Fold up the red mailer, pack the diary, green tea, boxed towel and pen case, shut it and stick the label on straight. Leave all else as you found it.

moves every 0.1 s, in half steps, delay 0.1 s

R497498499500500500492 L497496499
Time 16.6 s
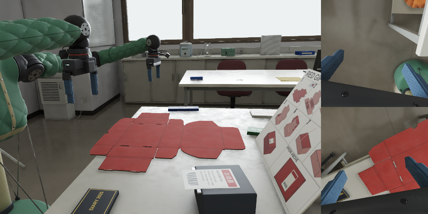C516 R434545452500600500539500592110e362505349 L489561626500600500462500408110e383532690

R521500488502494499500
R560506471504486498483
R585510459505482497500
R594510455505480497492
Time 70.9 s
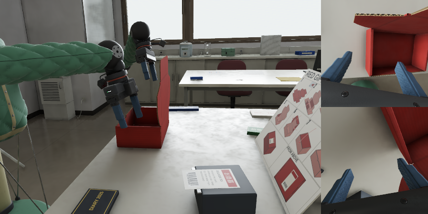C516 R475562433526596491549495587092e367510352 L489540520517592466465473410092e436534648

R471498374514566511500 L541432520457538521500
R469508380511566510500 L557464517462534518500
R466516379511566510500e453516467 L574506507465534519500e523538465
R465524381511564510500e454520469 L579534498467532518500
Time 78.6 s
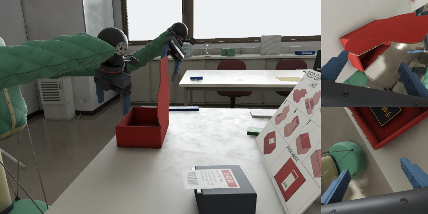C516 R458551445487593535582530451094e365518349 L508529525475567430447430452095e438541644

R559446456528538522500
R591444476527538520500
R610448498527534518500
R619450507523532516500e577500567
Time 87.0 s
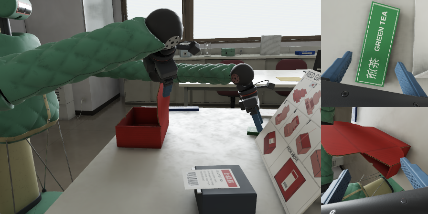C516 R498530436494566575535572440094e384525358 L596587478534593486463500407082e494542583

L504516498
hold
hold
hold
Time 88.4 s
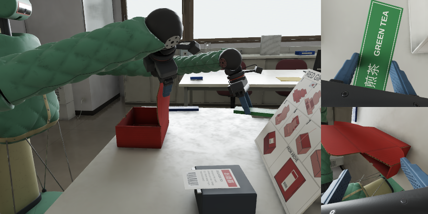C516 R498530436494566575535572440094e383524358 L586572487535592483455501411057e494537602

L401430581501524502500e478488602
L402430578501524502500e473484597
L403428580501524502500e470484594
L403428580499524503500e468488586
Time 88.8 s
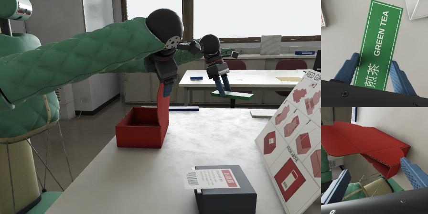C516 R498530436494566575535572440094e384525358 L567558503531592478441500419057e488533626

L403430580499524503500e466488583
L403432580501524502500e465484579
L403430580501524502500e459486577
L404426577501524502500e461484572
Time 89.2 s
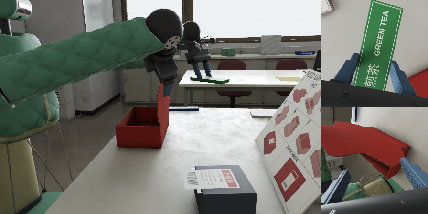C516 R498530436494566575535572440094e384525359 L547544519527592473428500431057e480529647

L402428578500524500500e457484572
L395434577500528500500e453486569
L392436570501530502500e455490564
L379446558501530502500e456490557
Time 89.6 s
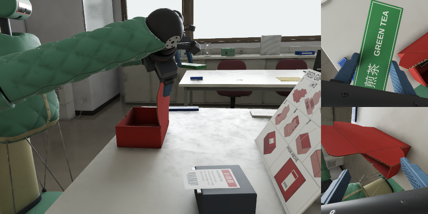C516 R498530436494566575535572440094e384524358 L528531536522592469417501444057e470525664

L371462540501528502500e461492548
L367490510501526502500e472498534
L368514484501526502500
R499498498 L380538453499524503500
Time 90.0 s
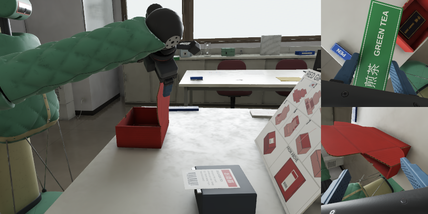C516 R498530436494566575535572440094e384525358 L503522546516593465408501461057e460523675

L393556429499526503500
L420570407501528502500
L450576395500528500500
L477582387498528501500e565536409
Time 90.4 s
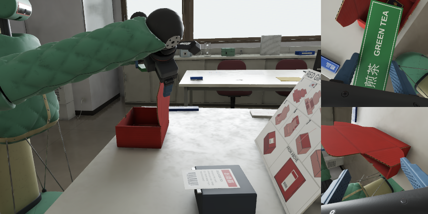C516 R498530436494566575535572440094e384525359 L479533534508593464402501481057e465527670

L496580389498526501500
L509576389500524500500
L515578388499524498500
L519578387499524498500
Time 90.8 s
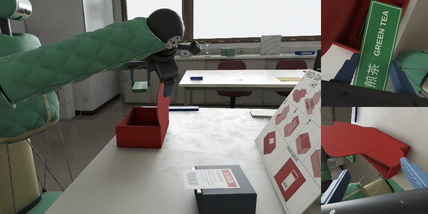C516 R498530436494566575535572440094e384525359 L478550511500593463400500500057e477534652

L517572397497522499500
L510546433
L501514475499504498500
hold
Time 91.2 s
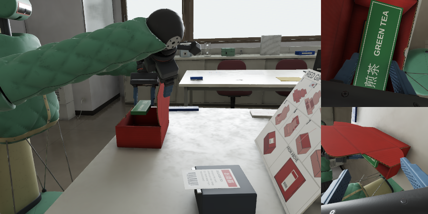C516 R498530436494566575535572440094e384525359 L481564492494593463401500514057e485543634

L499494503500500500500
L500504500
L501534497e499516498
L498566496
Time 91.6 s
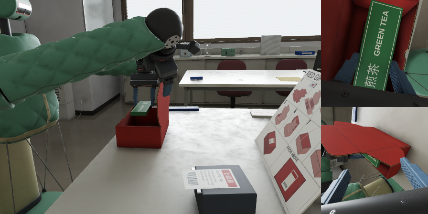C516 R498529436494566575535572440094e384525359 L481565490495593463401500514057e485543633

L498582496
L498578496498502501500
L499564498
L497550499
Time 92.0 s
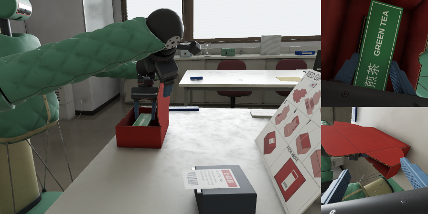C516 R498530436494566575535572440094e384525359 L481578489494593463401500514057e484550634

L497524499
L498508501
hold
hold
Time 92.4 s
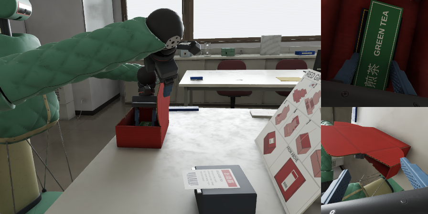C516 R498530436494566575535572440094e384525359 L481587489494593463401500515057e483553634

L498498501500500500512
hold
hold
hold
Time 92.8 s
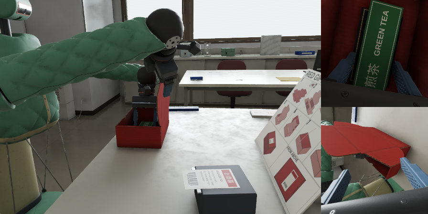C516 R498530436494566575535572440094e384525359 L481588489494593463401500515069e483553634

L497488499
L497442499e509472491
L497394504500500500503
L496382515500496500500
L493402532500492500513
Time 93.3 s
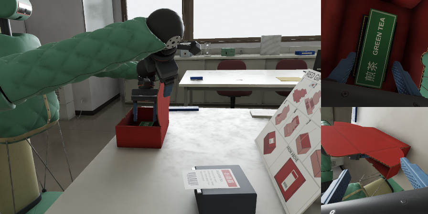C516 R498530436494566575535572440094e384525359 L481577489494592462401500515072e484547634

L489424565500484500500
L486438595500476500514
L488444614500470500500
L495444620500468500510e442466610
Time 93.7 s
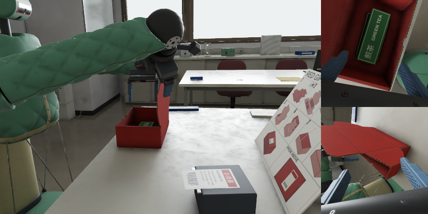C516 R498530436494566575535572440094e384525359 L479560502499592462400500504099e480540645

L514446622501466502500
L538450617501466502500
L569460602501466502500
L593468588502466499500
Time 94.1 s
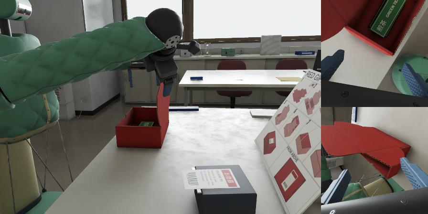C516 R498529436494566575535572440094e384525359 L481551524506592462401500483109e467533667

L613480568502470499500e477490526
L622490546502472499500
L631504528502470499500
L634516516500466500500
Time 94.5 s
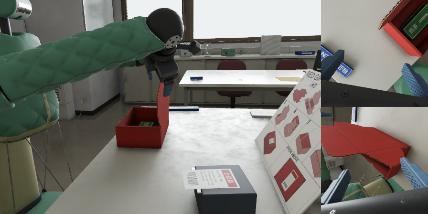C516 R498529436494566575535572440094e384524359 L501545541514593465408499461109e460530676

L631524501499464498500
L629528491501464497500e546514443
L627532483501466497500e550512434
L628532481501468497500e550518429
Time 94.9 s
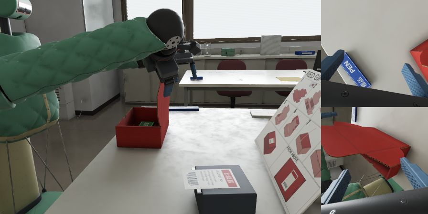C516 R498530436494566575535572440094e384525359 L529549544522593469420499440109e466533669

L628534481501468497500e551518422
L626536481501468497500e551514418
L630538480501468497500e552512410
L627534479501470497500
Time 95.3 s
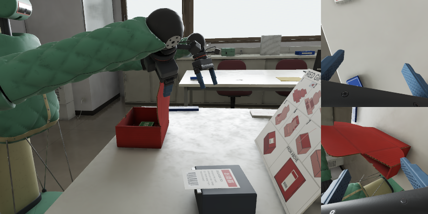C516 R498530436494566575535572440094e384525359 L560558540529593477438499421109e475535655

L627534479499470498500
L627534479499468498500
L627534479501468497500
L623534479501470497500e545502372
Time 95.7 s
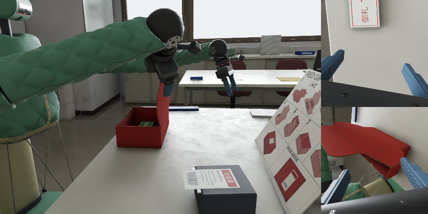C516 R498530436494566575535572440094e384525359 L588566537533593483457499410109e484537637

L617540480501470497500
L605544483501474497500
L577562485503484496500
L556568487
